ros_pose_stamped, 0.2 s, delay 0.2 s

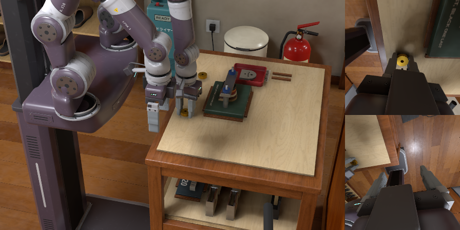R 299 -175 194, -1 0 -100, 0 -100 0, 94. L 313 91 22, -1 0 -100, 98 -18 -1, 31. Base. Camera 659 -1408 1162, -20 77 -60, 97 25 -1
right_pose: {position: {x: 0.2987, y: -0.1754, z: 0.1944}, orientation: {x: 1.000, y: 0.000, z: -0.003, w: 0.001}}
right_gripper: {position: 0.0940}
left_pose: {position: {x: 0.3127, y: 0.0905, z: 0.0218}, orientation: {x: -0.769, y: -0.640, z: 0.002, w: 0.002}}
left_gripper: {position: 0.0305}
base: {forward: 0.0000, left: 0.0000, turn_left: 0.000}

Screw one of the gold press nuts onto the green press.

right_pose: {position: {x: 0.2986, y: -0.1754, z: 0.1944}, orientation: {x: 1.000, y: 0.000, z: -0.003, w: 0.001}}
left_pose: {position: {x: 0.3126, y: 0.0900, z: 0.0252}, orientation: {x: -0.769, y: -0.639, z: 0.002, w: 0.002}}
left_gripper: {position: 0.0206}
base: {forward: -0.0002, left: -0.0001, turn_left: 0.000}
